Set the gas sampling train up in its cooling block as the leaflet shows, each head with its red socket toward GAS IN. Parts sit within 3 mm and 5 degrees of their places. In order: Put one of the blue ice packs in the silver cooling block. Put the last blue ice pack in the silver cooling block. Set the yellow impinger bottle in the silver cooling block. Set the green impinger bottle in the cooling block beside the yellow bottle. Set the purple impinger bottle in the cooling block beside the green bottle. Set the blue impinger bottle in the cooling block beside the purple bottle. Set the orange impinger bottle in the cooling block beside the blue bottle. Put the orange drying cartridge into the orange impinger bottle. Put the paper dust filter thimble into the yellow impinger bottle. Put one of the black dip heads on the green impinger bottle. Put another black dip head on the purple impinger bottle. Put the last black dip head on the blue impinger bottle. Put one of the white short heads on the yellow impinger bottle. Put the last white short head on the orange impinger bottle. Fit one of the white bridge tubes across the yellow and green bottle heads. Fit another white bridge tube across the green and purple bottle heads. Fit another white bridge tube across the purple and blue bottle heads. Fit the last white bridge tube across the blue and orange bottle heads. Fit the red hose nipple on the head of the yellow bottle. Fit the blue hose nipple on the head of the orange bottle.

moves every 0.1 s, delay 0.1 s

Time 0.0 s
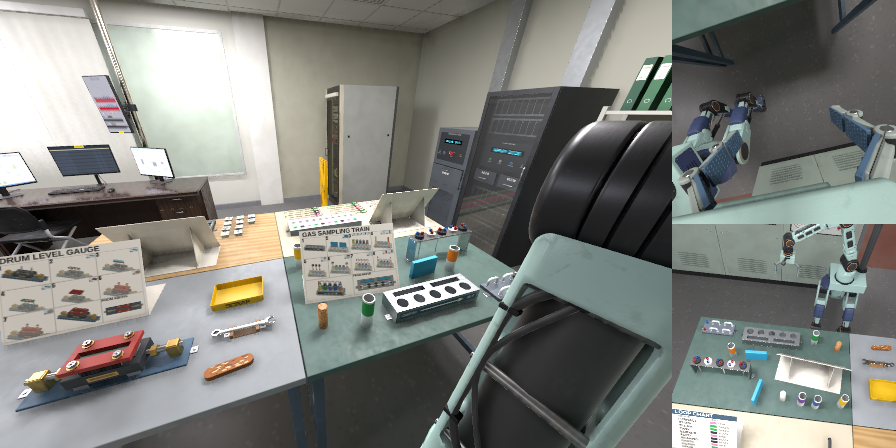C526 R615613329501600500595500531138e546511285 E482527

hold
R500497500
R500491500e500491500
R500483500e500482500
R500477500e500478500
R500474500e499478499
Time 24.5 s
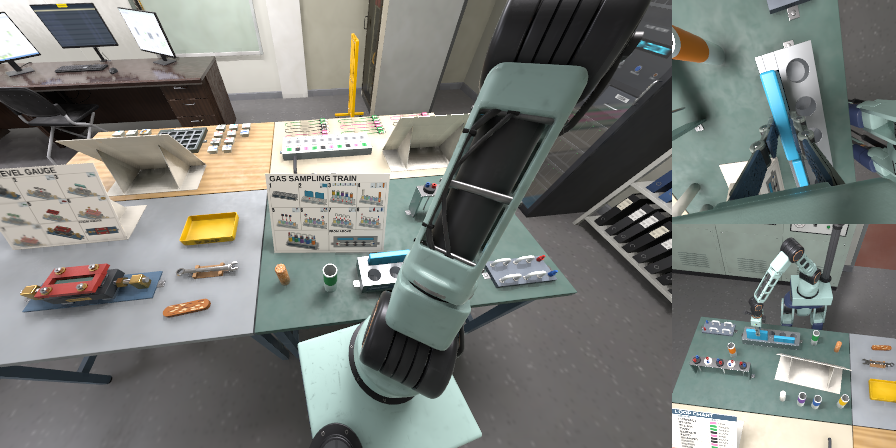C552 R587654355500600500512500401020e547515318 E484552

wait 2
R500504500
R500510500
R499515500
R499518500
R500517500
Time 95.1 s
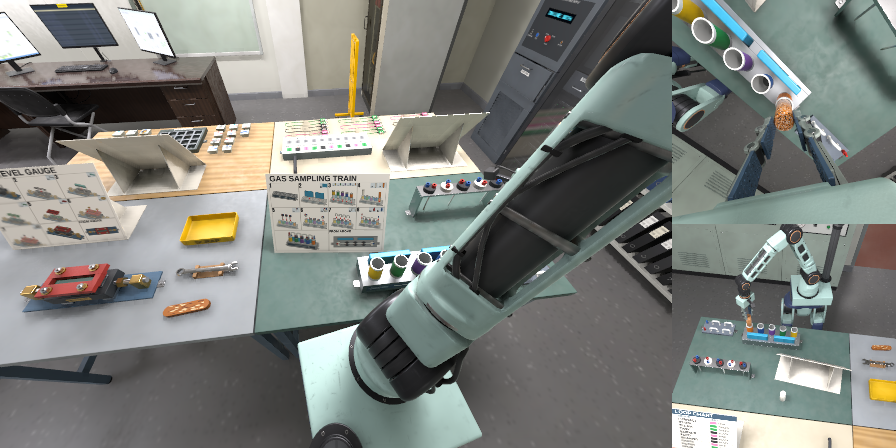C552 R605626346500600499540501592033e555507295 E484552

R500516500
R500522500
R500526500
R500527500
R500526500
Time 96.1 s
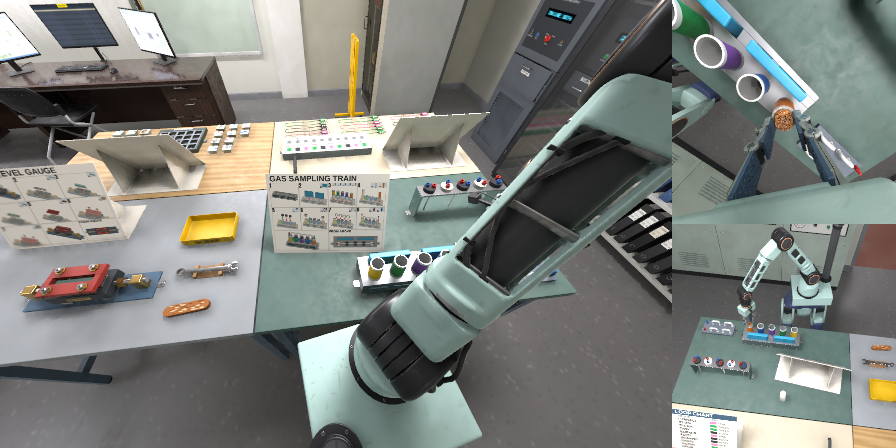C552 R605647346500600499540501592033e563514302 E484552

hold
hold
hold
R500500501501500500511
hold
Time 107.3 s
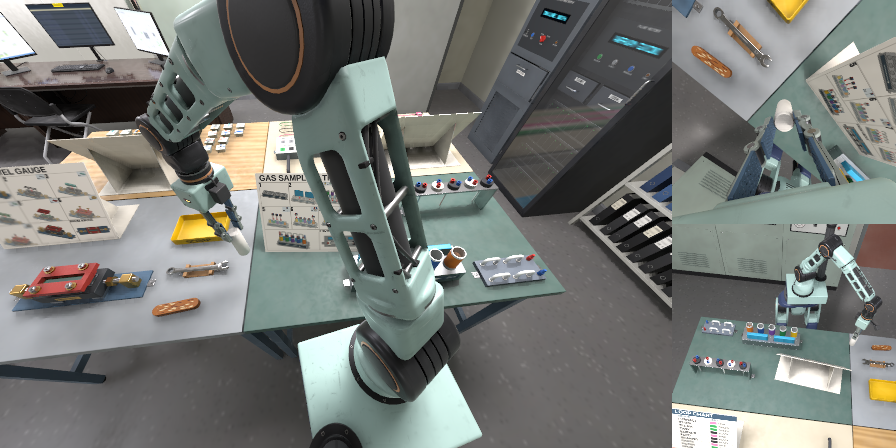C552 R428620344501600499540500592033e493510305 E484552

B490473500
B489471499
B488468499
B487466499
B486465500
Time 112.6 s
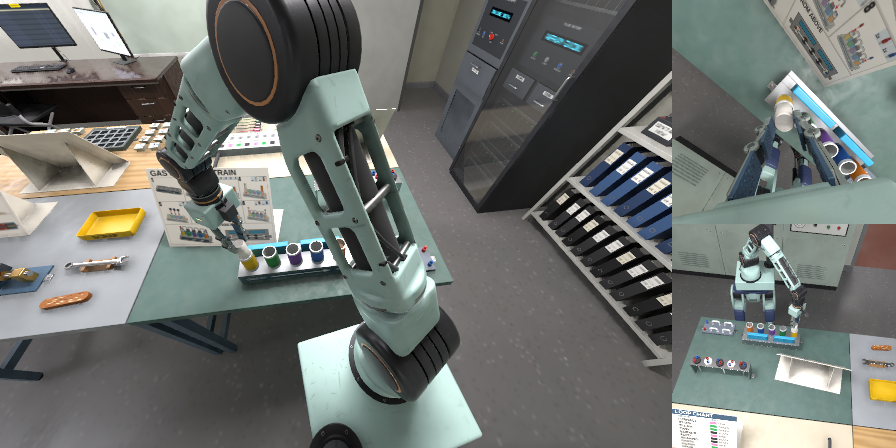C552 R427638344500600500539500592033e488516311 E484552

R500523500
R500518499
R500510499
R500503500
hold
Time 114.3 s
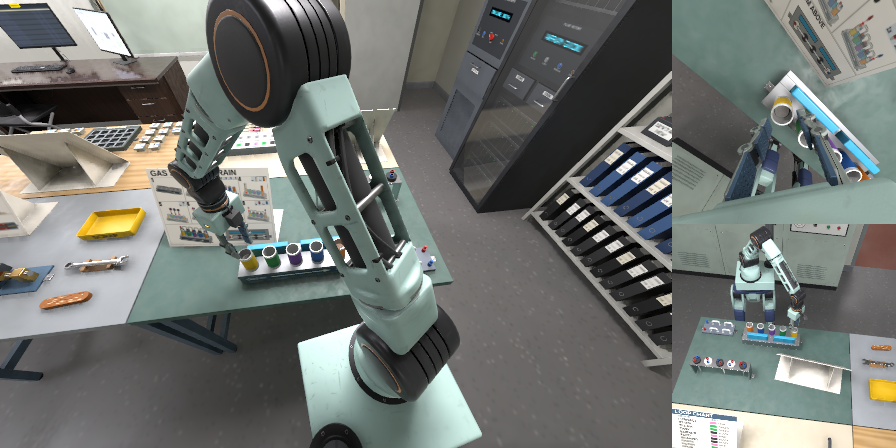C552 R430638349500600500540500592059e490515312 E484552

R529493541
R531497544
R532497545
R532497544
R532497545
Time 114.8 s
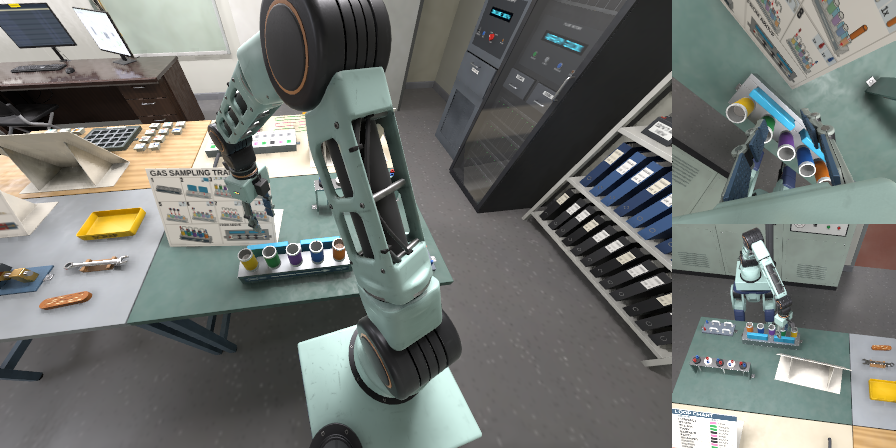C552 R447635373500600500539501592059e498517320 E484552

R532497545
R532497545
R531497544
R531497544
R532497544
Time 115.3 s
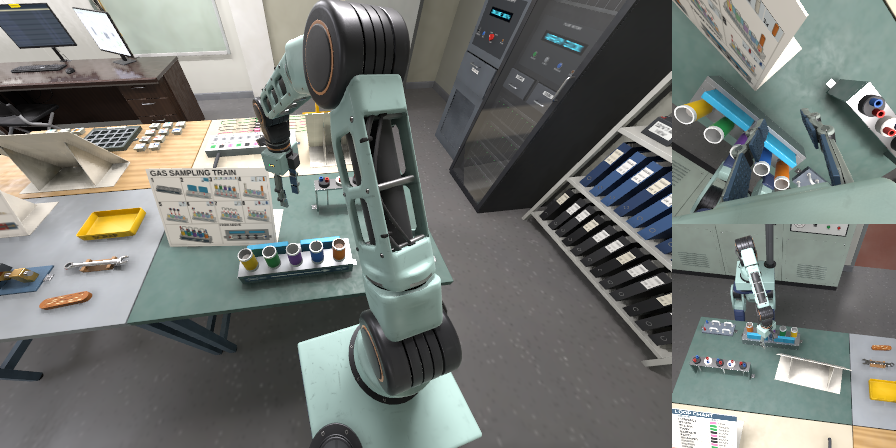C552 R463633395500600499539501592059e505524331 E484552

R532497544
R532497545
R531498544
R530500542501499500500
R526504537
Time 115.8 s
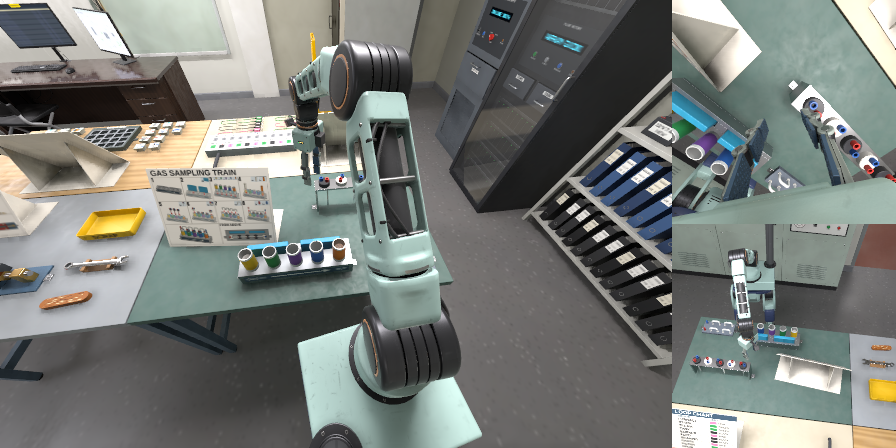C552 R480631420500600499539501592059e511536344 E484552

R517511525
R508517512
R502512503
hold
hold
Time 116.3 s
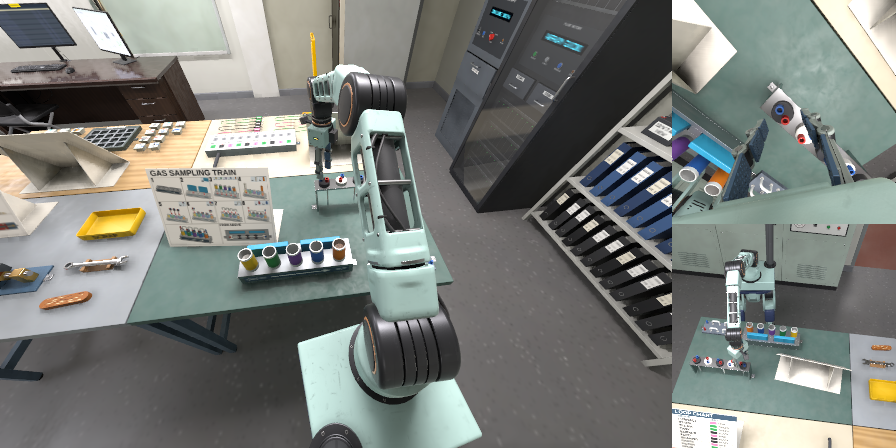C552 R487637429500600500539500592059e513543348 E484552

hold
hold
hold
R499508499
R498516499
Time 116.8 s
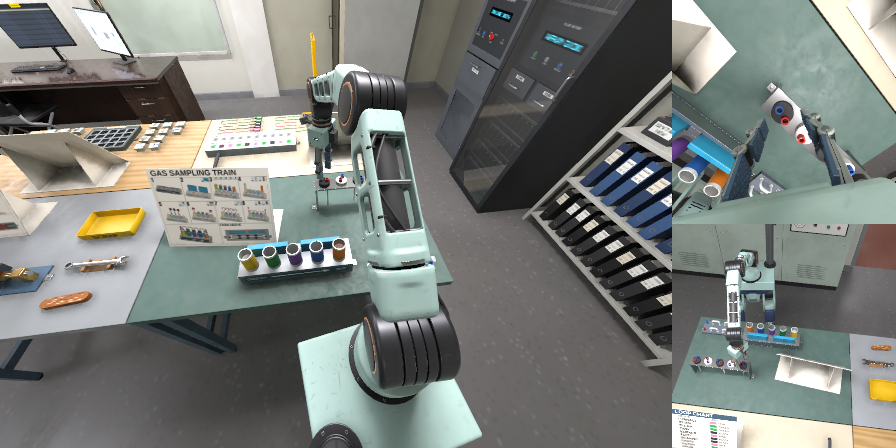C552 R487638429500600500539500592059e512543349 E484552

R498522499
R499523499
R500521499
R500515500
R500508500
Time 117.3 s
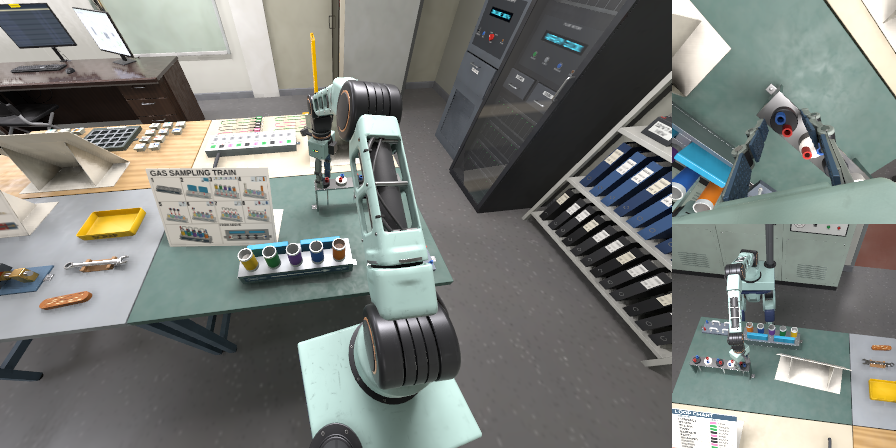C552 R486649428500600500539500592059e512547351 E484552

hold
hold
R500499500500501500471
hold
hold
hold
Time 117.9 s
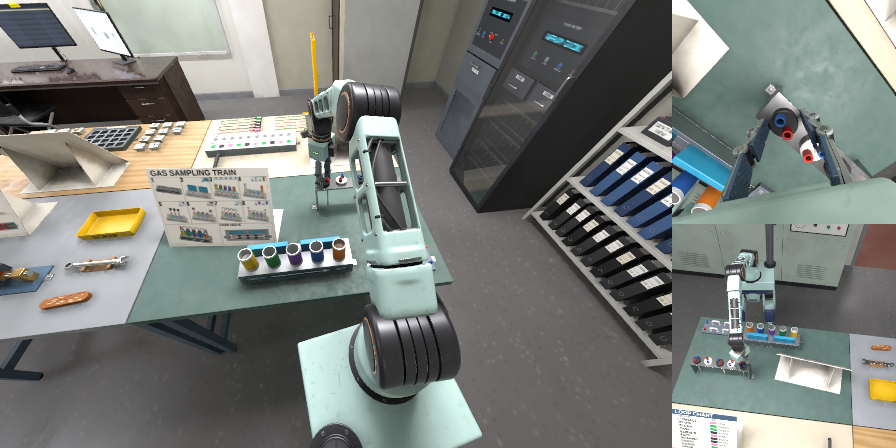C552 R486649428500600500539500592047e512547351 E484552

hold
hold
hold
hold
R500492500
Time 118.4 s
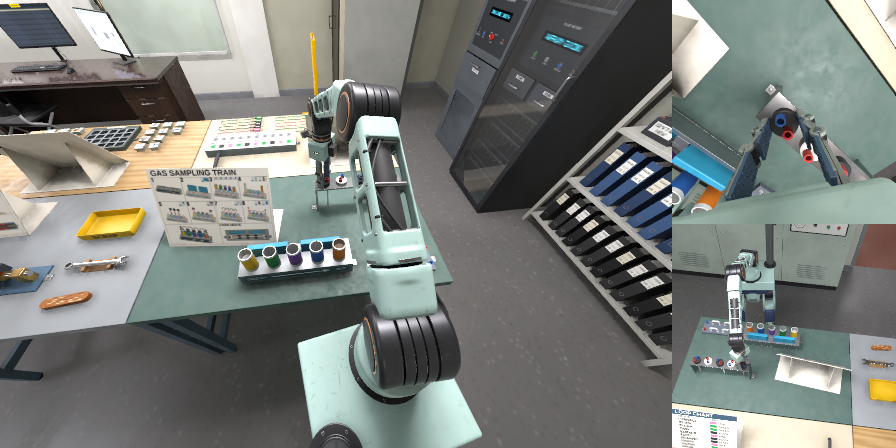C552 R486649428500600500539500592044e512547351 E484552

R500481500
R500466500
R500454500
R500444500
R500441499
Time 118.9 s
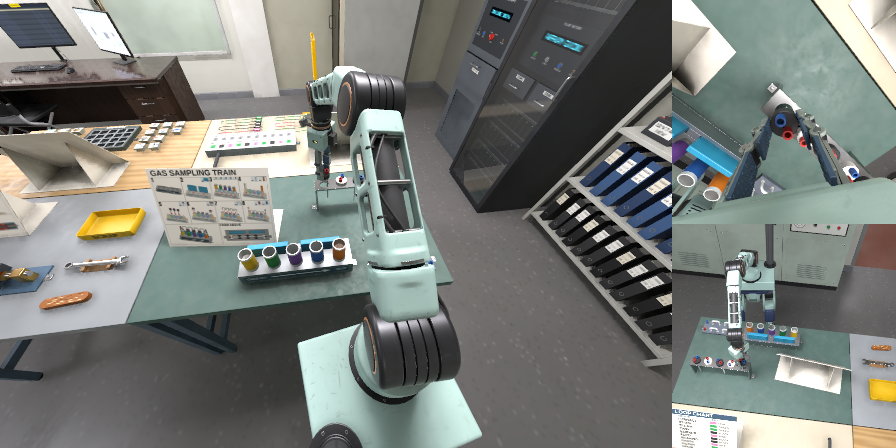C552 R486632428500600500540500592044e512540346 E484552

R497449495499507500500
R493460488499516500500
R487477473500526500500
R481490460500535500500
R477496453499541499500
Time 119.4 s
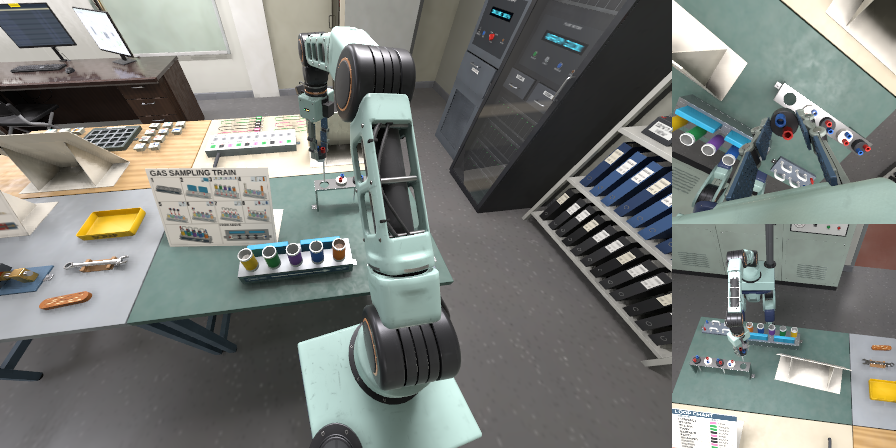C552 R481611417499600501571500571044e510526335 E484552

R477497454499544499500
R478498456499545500500
R479498457499546500500
R480498459499546500500
R480498460499545500500
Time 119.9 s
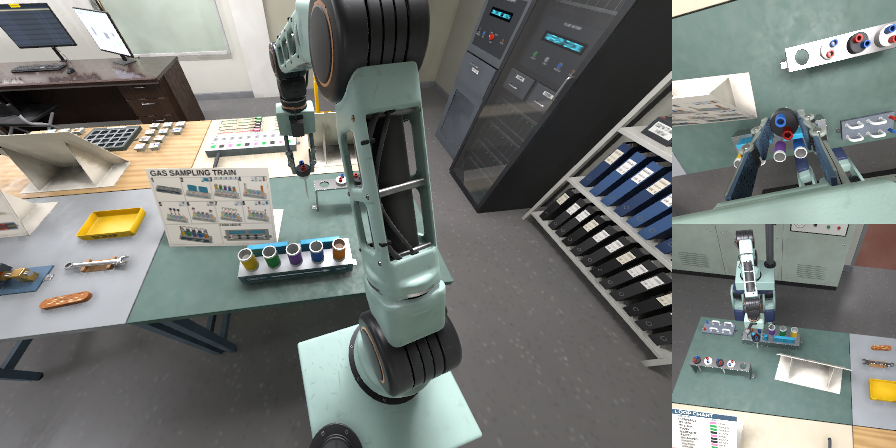C552 R470610395500600501600500501044e504513316 E484552

R480498459499546500500
R480498459499546499500
R479498458499546500500
R478498457499546500500
R477497453499546500500
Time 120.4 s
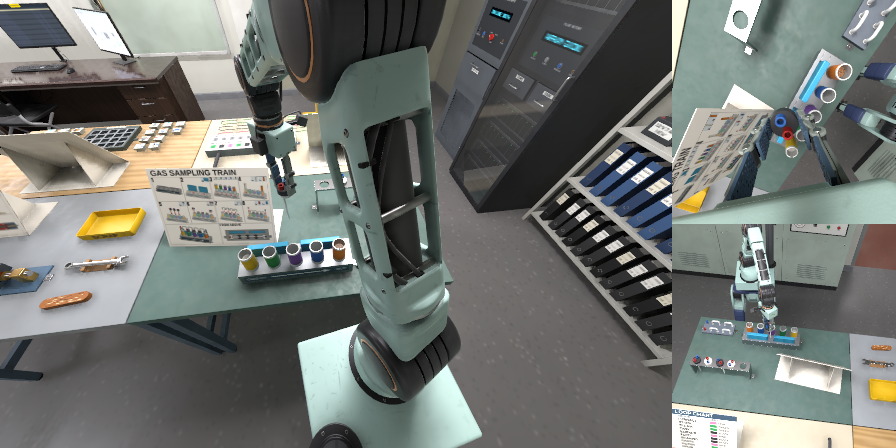C552 R459610372500600500565501424044e501507301 E484552

R476498452499544500500
R478501456499538500500
R482506462499531500500
R488512476499520500500
R494516488499510500500
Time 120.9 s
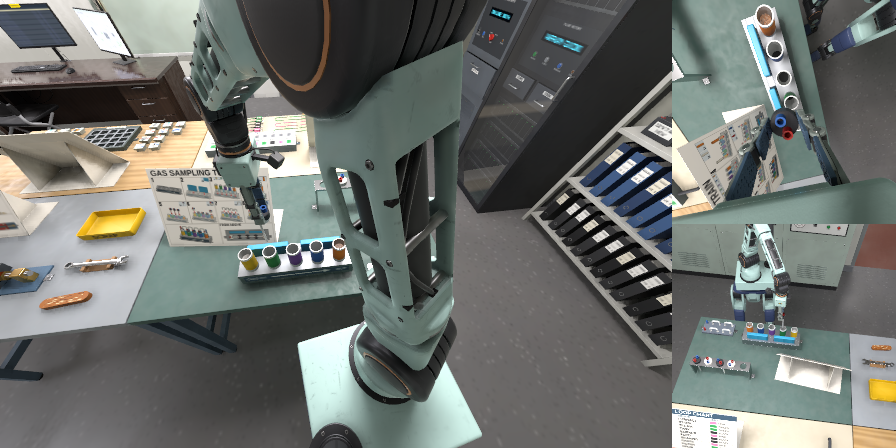C552 R447612348500600500498500400044e501504291 E484552

R498511497499504500500
hold
hold
hold
hold
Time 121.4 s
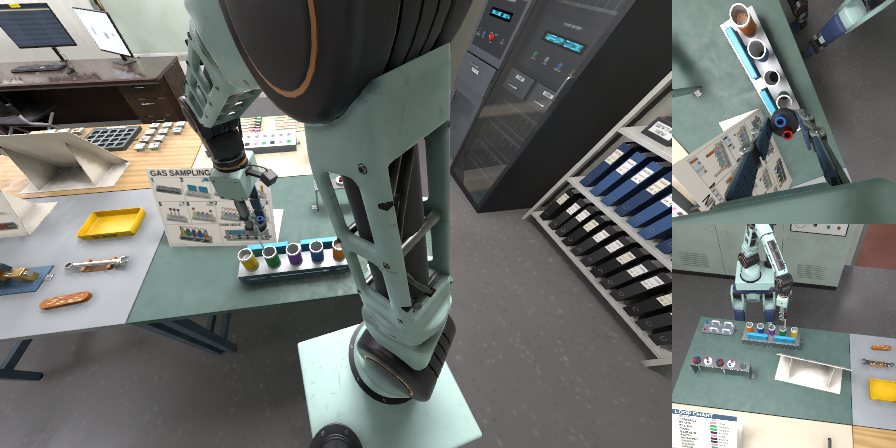C552 R446615347500600499494499400044e500504291 E484552

hold
hold
R501507500
R502516499501500500500
R500528499
R499536499
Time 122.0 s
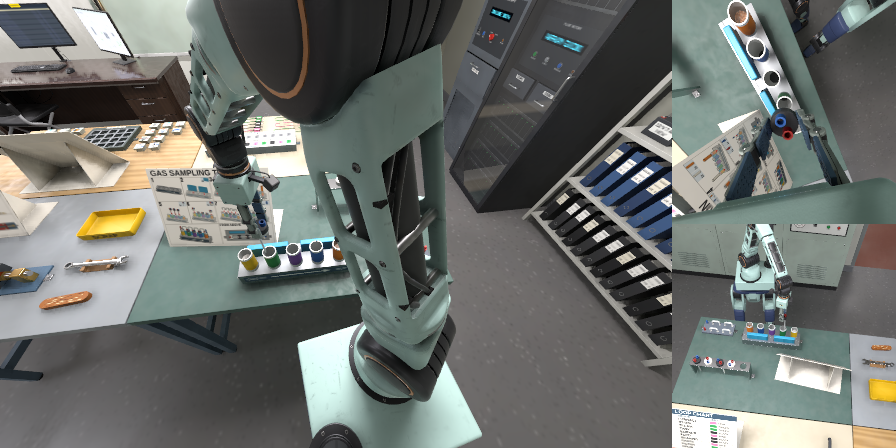C552 R447622347500600500495500400044e497505293 E484552

R498540500
R499539500
R499529500
R500520500
R500509500
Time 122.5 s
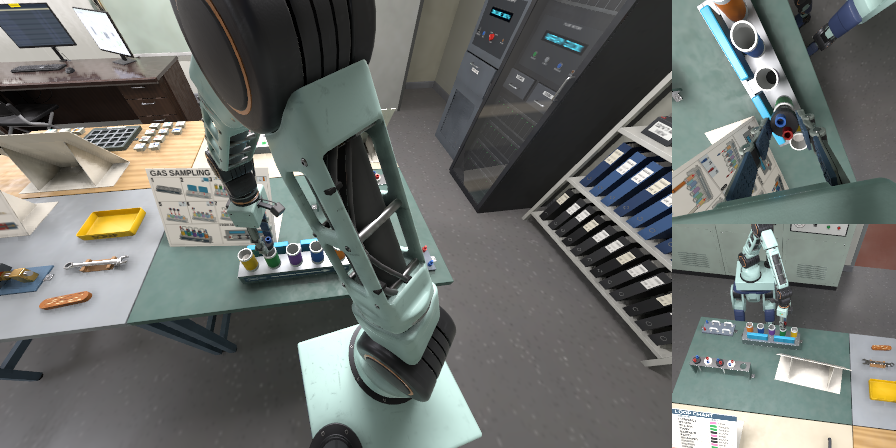C552 R446641347500600500495500400044e489510299 E484552

hold
hold
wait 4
R500501500
R500503499
R500505499
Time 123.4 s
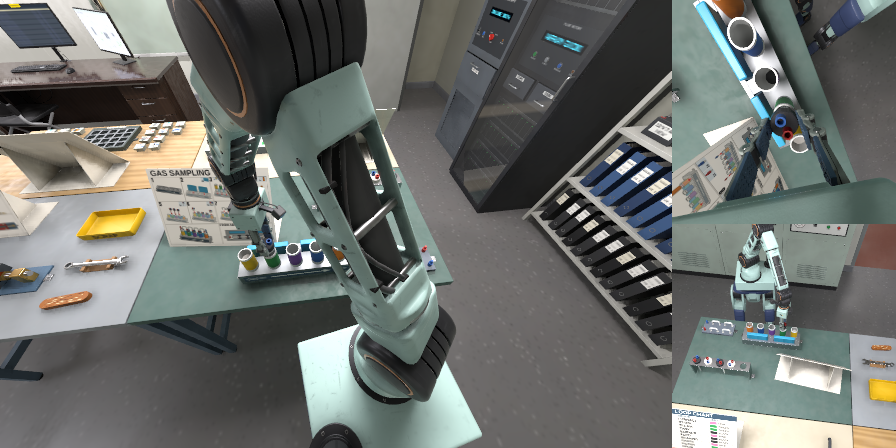C552 R446641347500600500495500400044e489511300 E484552

R500506500
R500505500
R500505500
R500505500
R500506500
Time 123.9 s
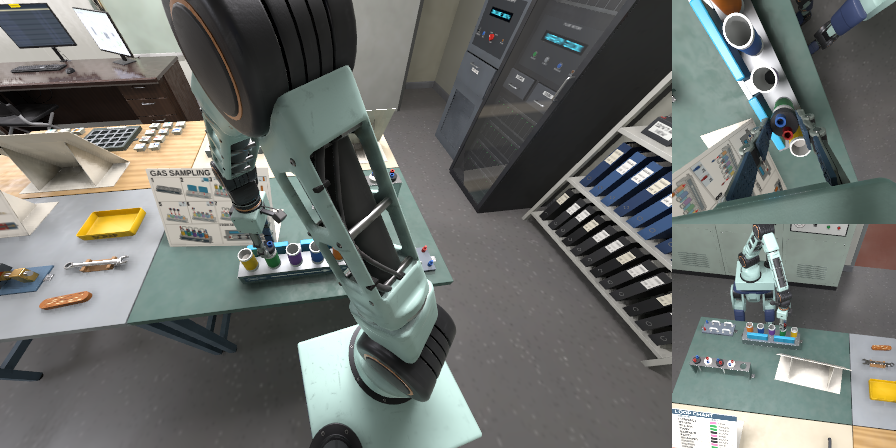C552 R446644347500600500495500400044e487512301 E484552

R500506500
R500505500
R500505500
R500505500
R500505500
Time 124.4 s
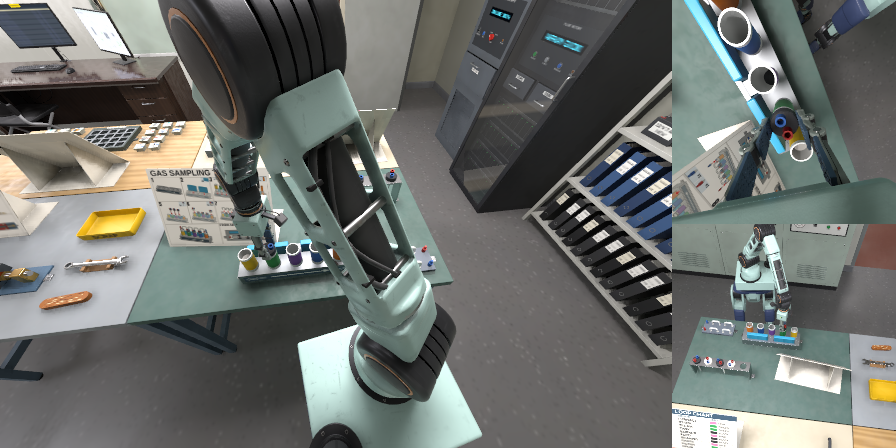C552 R446647347500600500495500400044e486513302 E484552

R500500500
hold
hold
hold
hold
hold
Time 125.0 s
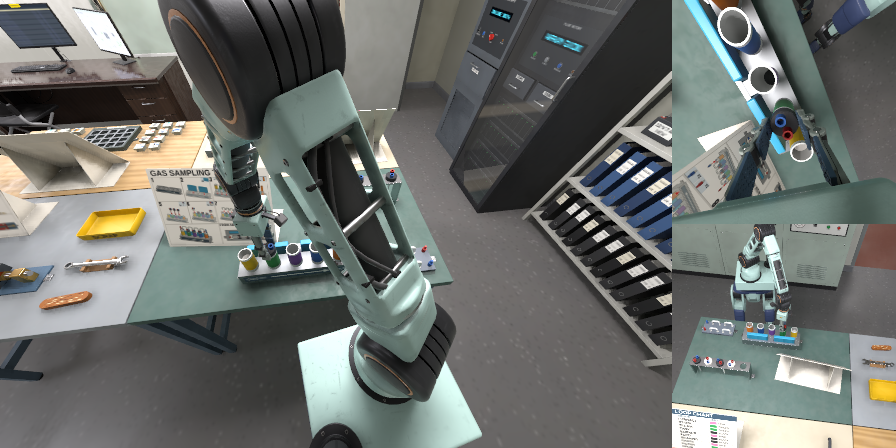C552 R446647347500600500495500400044e486513302 E484552

R500500500500500500513
hold
hold
hold
hold
hold
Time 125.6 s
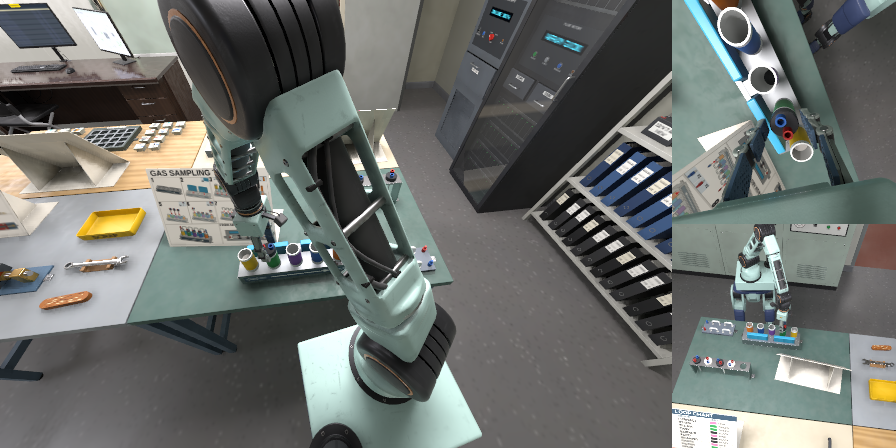C552 R446647347500600500495500400057e486513302 E484552

R500489500
R501478500
R504468504500500500503
R509465511
R520475524
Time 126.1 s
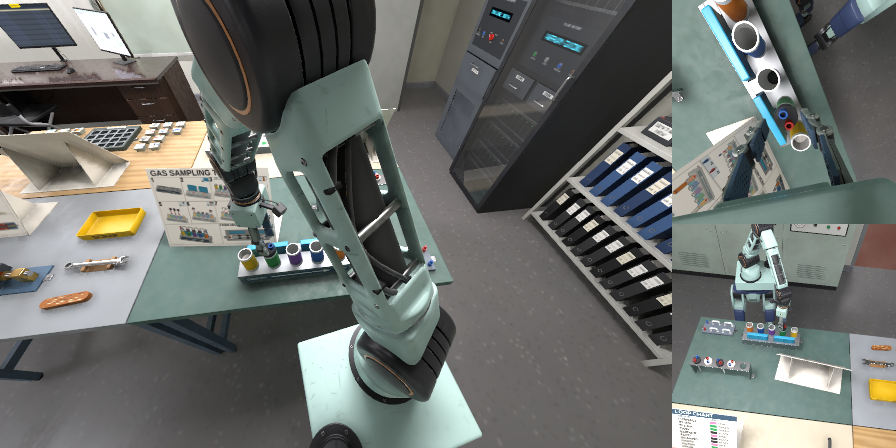C552 R448635349500600500495500400060e492509298 E484552

R530490535
R536498541
R537499542
R537499541
R537500542
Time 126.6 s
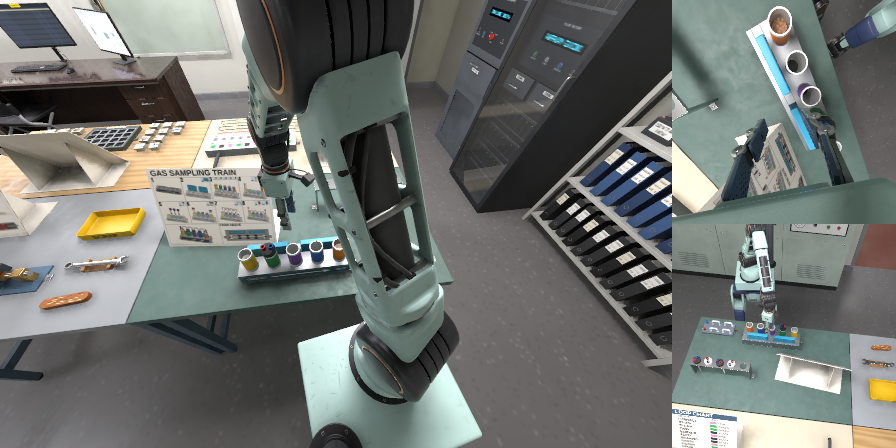C552 R466631370500600500495500400060e497510307 E484552

R536500541
R536500541
R537499541
R537499541
R536500541
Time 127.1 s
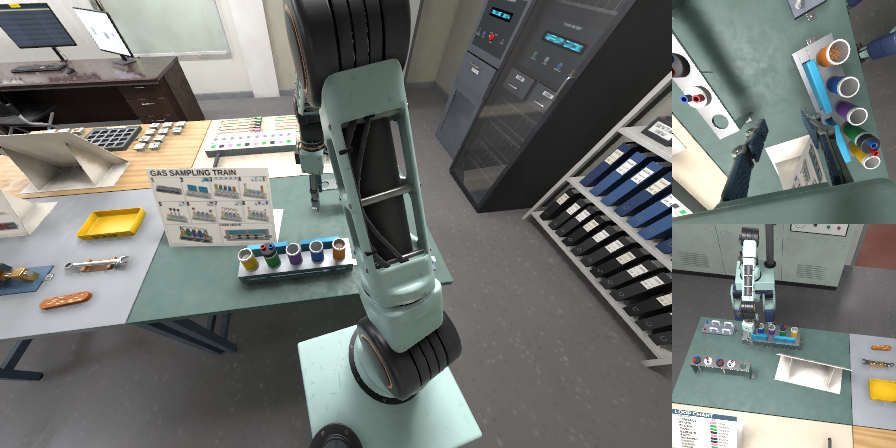C552 R487631393500600500495499400060e501516320 E484552

R537500542
R536500541
R536499541
R537499542
R536500541
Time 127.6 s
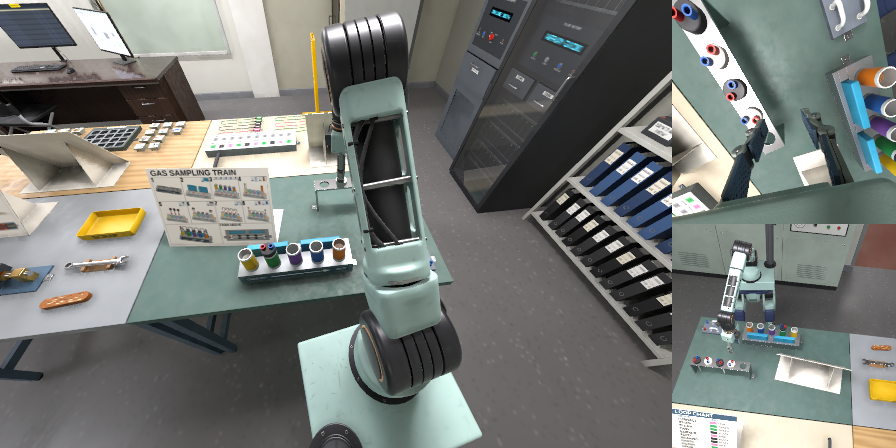C552 R509631419500600499495499400060e508527336 E484552

R535503540501499500500
R531507535
R521513523
R510517511
R502512504
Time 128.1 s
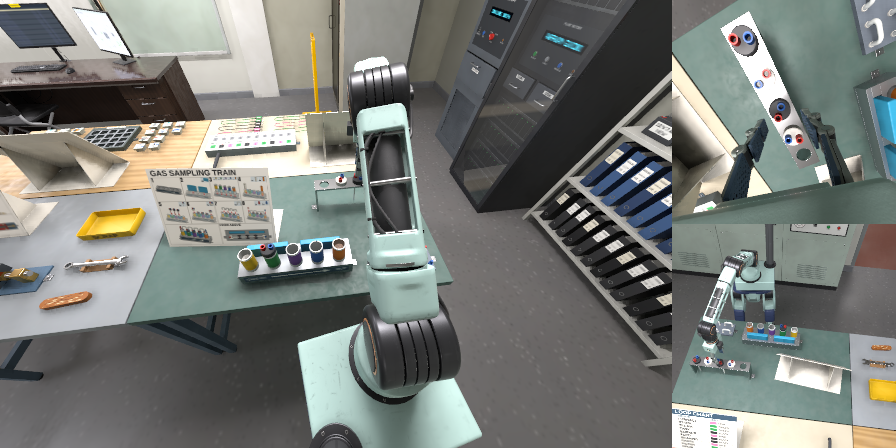C552 R520636431500600499496499400060e515542348 E484552

hold
hold
hold
hold
R501507501
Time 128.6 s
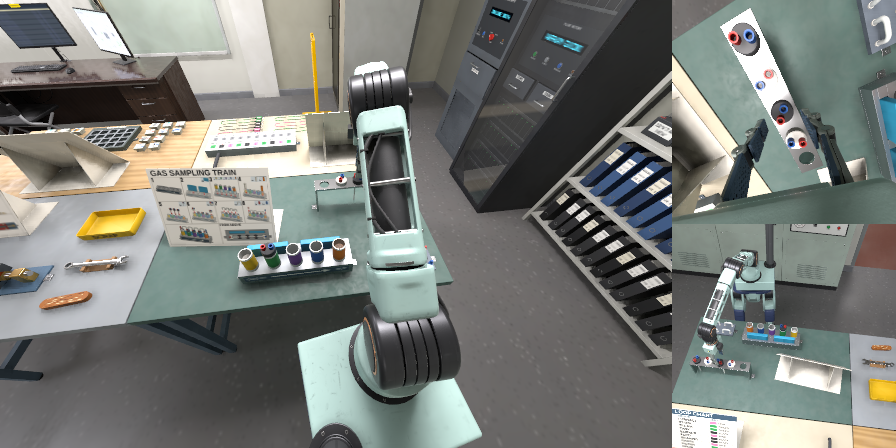C552 R521637432500600500496500400060e515542348 E484552

R502515502
R501522502500501500500
R500523501
R500519500
R500514500
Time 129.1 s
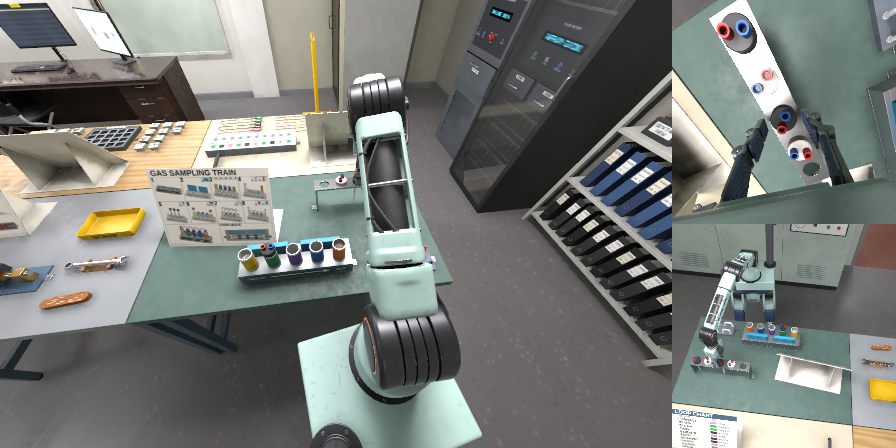C552 R521647433500600500495500400060e515546351 E484552

R500508500
hold
hold
R500499499500500500470
hold
R500500500
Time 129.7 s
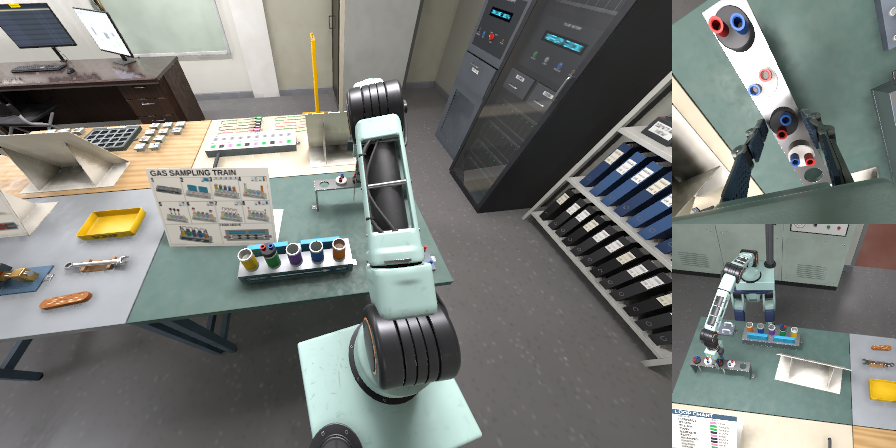C552 R521649432500600500495500400051e515547351 E484552

hold
hold
hold
hold
hold
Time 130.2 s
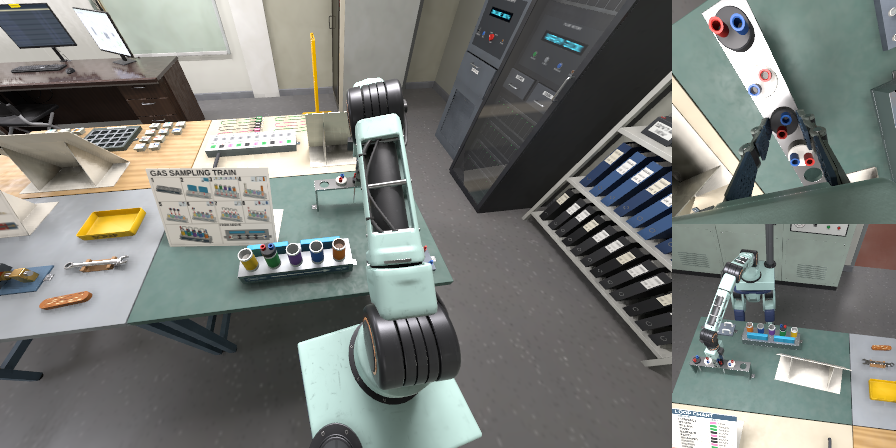C552 R521649433500600500495500400044e515547351 E484552

R500492500
R500481500
R500465501
R500453501
R500446501
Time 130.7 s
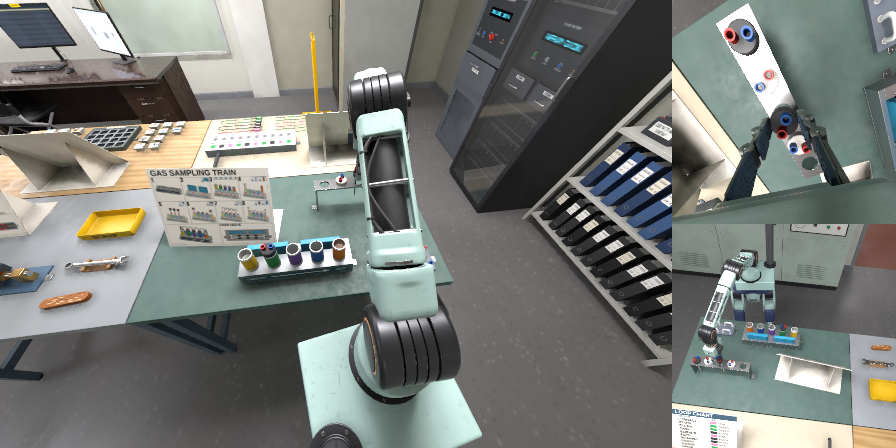C552 R521632433500600500495500400044e515542348 E484552

R499446499499499500500
R497451495499498500500
R493458489500497500500
R483473475500494500500
R474489462499492500500
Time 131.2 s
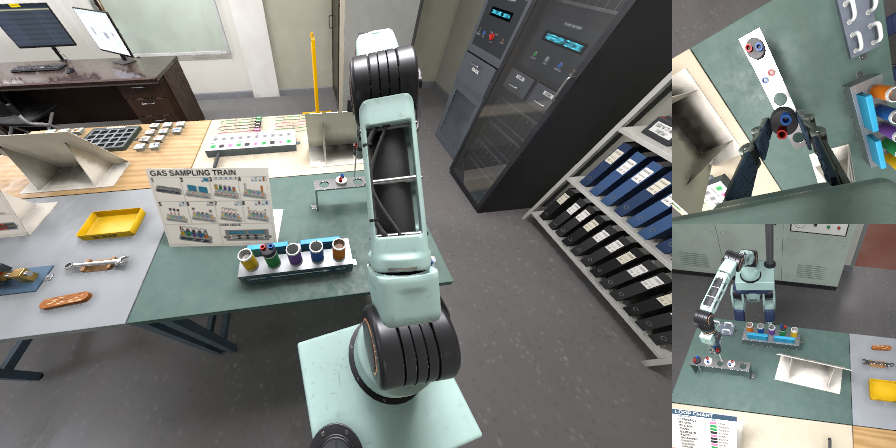C552 R517612427500600500500500400044e514530339 E484552

R469496456499491500500
R469497455500490500500
R468498454499488500500
R468497454499488500500
R469498454499488500500
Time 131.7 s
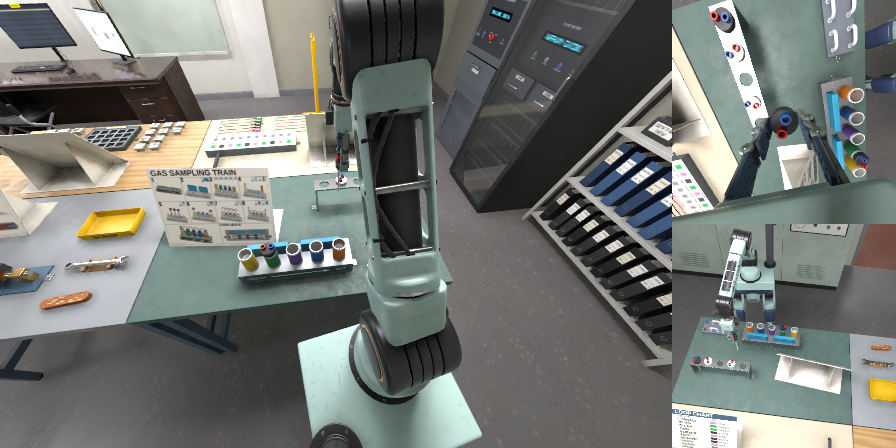C552 R500610402500600501520501402044e509513319 E484552

R469497454499488500500
R469497454499488500500
R469498455499488500500
R469498454499488500500
R468498454499488500500
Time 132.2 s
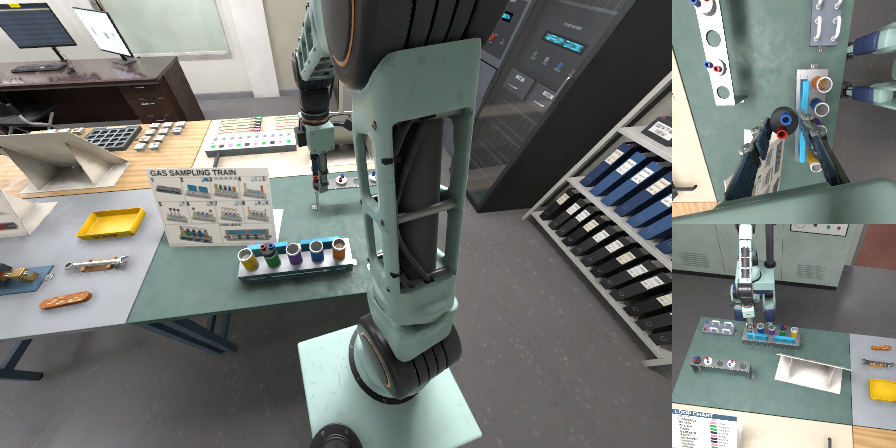C552 R483609377500600501542501409044e510505300 E484552

R469498454499489500500
R469498455499490500500
R470501457499491500500
R473505461499492500500
R483511474499495501500
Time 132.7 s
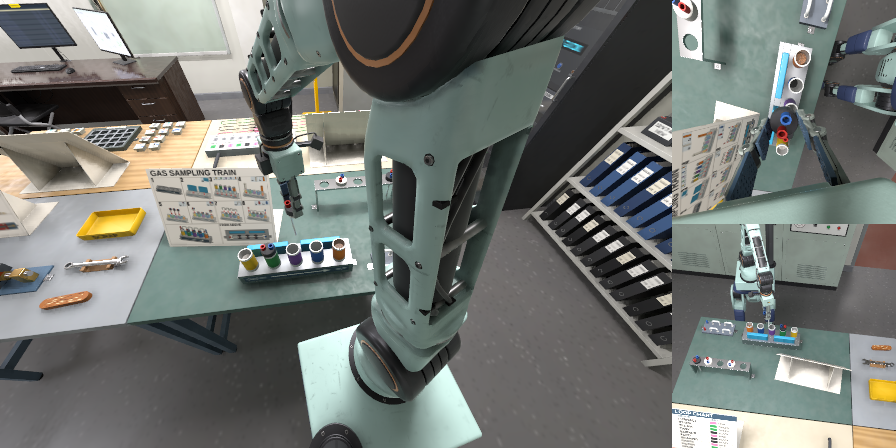C552 R467610353501600501559500419044e511501288 E484552

R493516488499498501500
R498512497
R499504500
hold
hold
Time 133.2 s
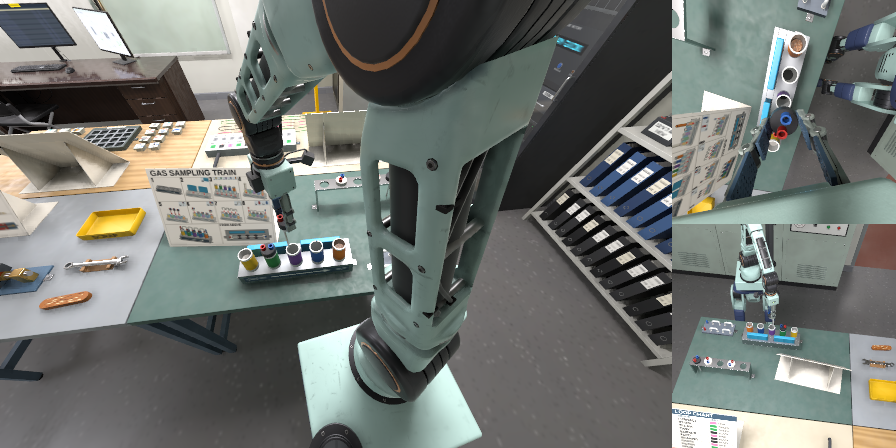C552 R465615350500600500560500420044e510501289 E484552

hold
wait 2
R500507500
R500516501
R500527500
R499536500
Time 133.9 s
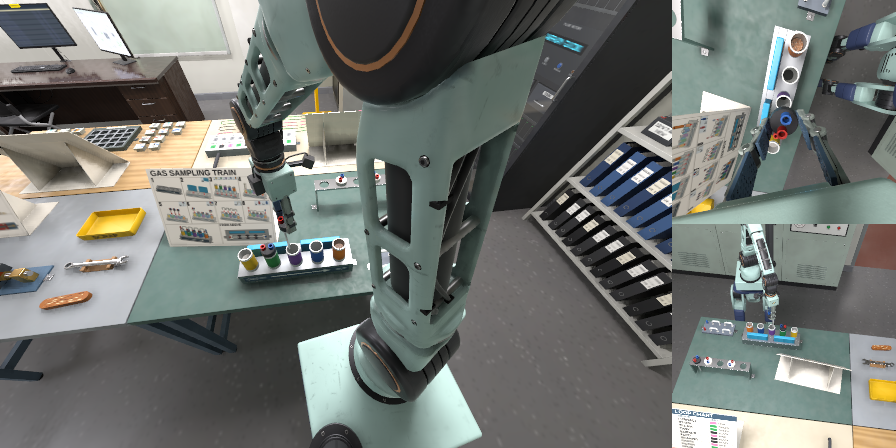C552 R465622350500600499560499420044e508502292 E484552

R498540500501500500500
R499539499
R499529499
R499519500
R500509500
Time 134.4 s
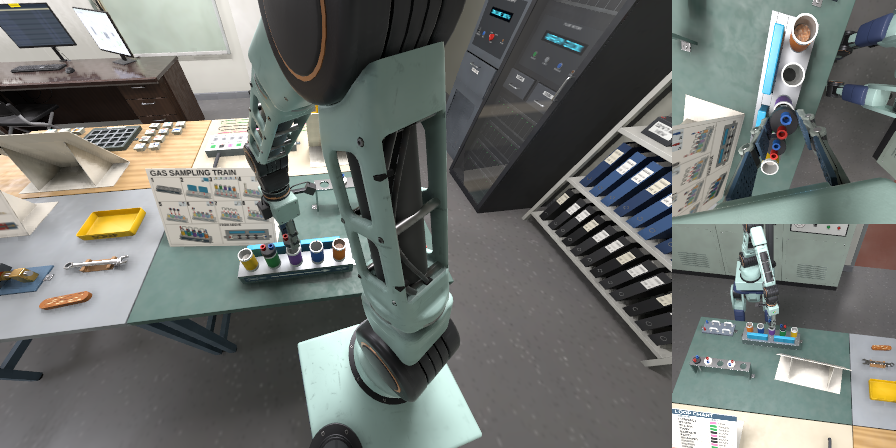C552 R464639350500600500560500420044e501507301 E484552

hold
hold
hold
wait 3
R500501500
R500504500
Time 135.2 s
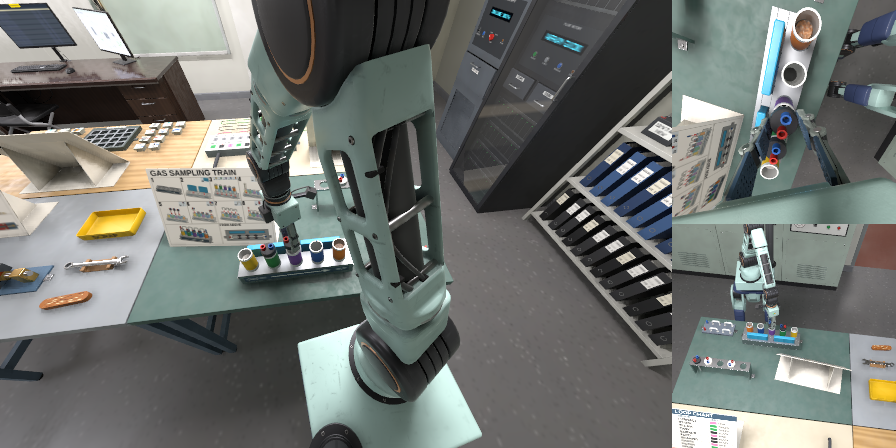C552 R464641350500600500560500420044e500507301 E484552

R500505499e501502505
R500505499
R500505500
R500505500
R500505500
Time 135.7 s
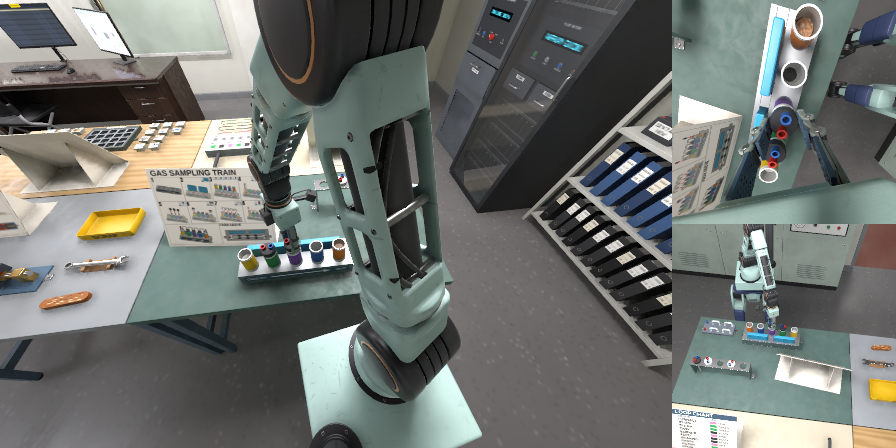C552 R464643349500600500560500420044e500508303 E484552

R500506500
R500505500
R500505500
R500505500
R500505500
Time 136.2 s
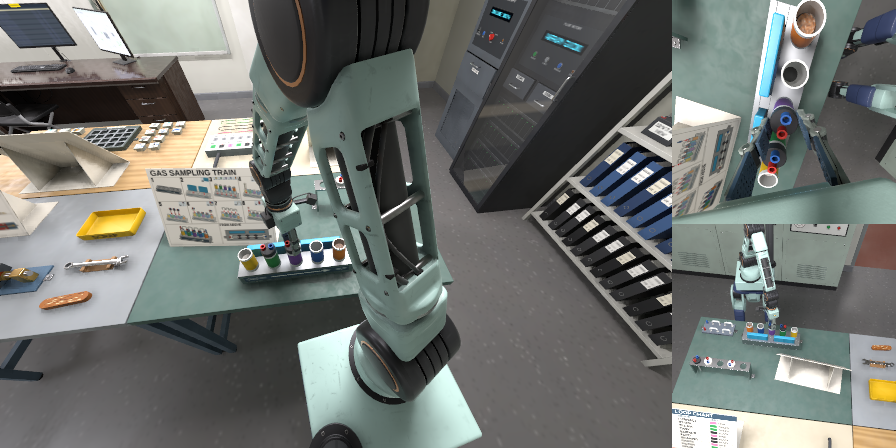C552 R464647350500600500560500420044e498509305 E484552

R500505500
R500500500
hold
hold
hold
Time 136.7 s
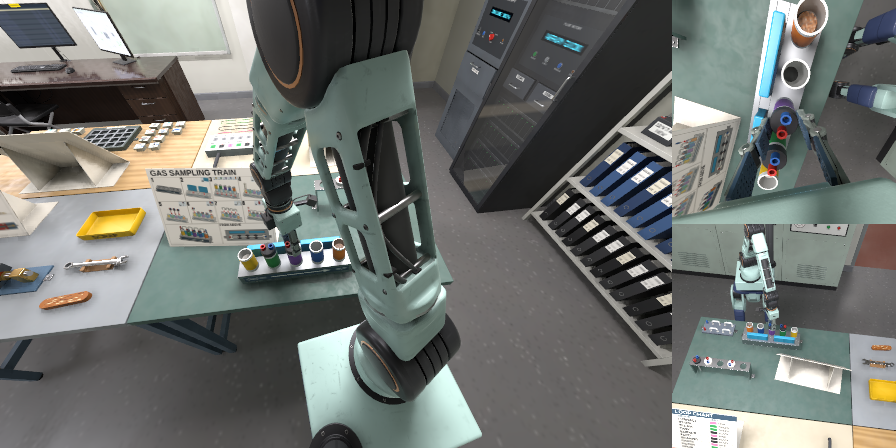C552 R464647350500600500560500420044e498509305 E484552

hold
hold
R500500500500500500512
hold
hold
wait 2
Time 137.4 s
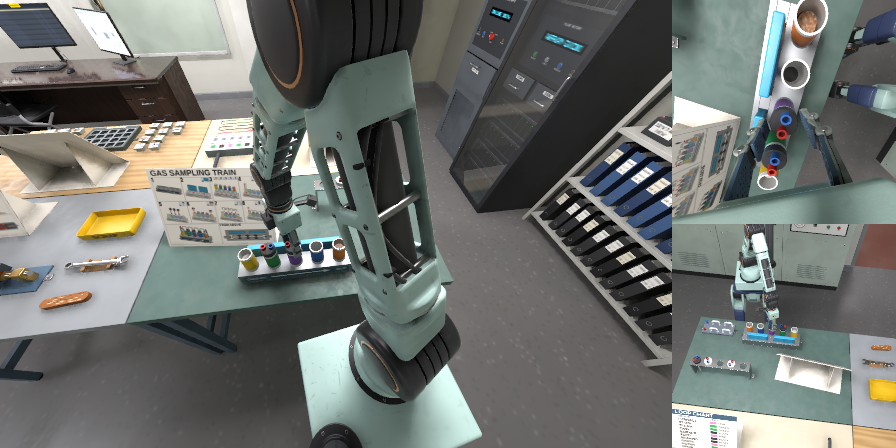C552 R464647350500600500560500420056e498509305 E484552

hold
R500489500
R501477500
R505468504500500500503
R511465510
R522475522
